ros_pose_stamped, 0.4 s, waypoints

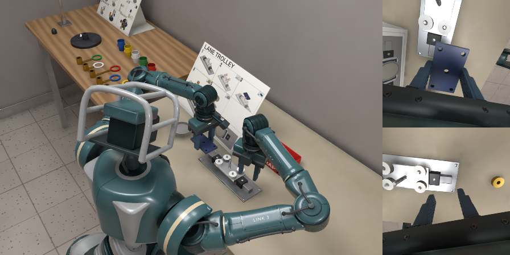R 370 -156 101, -1 0 -100, 21 -98 0, 44. L 369 53 102, 0 1 -100, -99 12 0, 54. Base. Camera -360 -650 1029, 52 55 -65, 73 -69 0
right_pose: {position: {x: 0.3704, y: -0.1565, z: 0.1012}, orientation: {x: -0.994, y: -0.106, z: 0.004, w: 0.002}}
right_gripper: {position: 0.0437}
left_pose: {position: {x: 0.3686, y: 0.0526, z: 0.1017}, orientation: {x: -0.663, y: 0.749, z: 0.004, w: 0.001}}
left_gripper: {position: 0.0536}
base: {forward: 0.0000, left: 0.0000, turn_left: 0.000}

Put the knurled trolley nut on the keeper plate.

right_pose: {position: {x: 0.3682, y: -0.2508, z: 0.0778}, orientation: {x: -0.974, y: -0.227, z: 0.004, w: 0.002}}
left_pose: {position: {x: 0.3905, y: -0.0393, z: 0.1001}, orientation: {x: -0.663, y: 0.749, z: 0.000, w: 0.001}}
left_gripper: {position: 0.0420}
base: {forward: -0.0001, left: 0.0000, turn_left: 0.000}
